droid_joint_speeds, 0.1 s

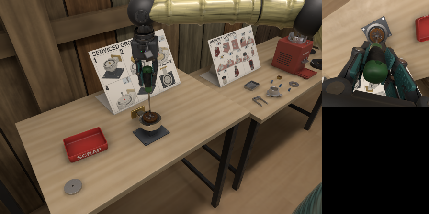R joints 107 14 84 84 -78 -90 -84, 777 120 271, 6 -4 -100, 44 90 -1, 30. Torso joints 655. Camera 77 317 704, 74 -26 -62, -34 -94 -2

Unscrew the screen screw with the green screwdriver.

[0.12, -0.07, -0.13, -0.11, 0.20, -0.04, 1.88, 0.81, -0.018]
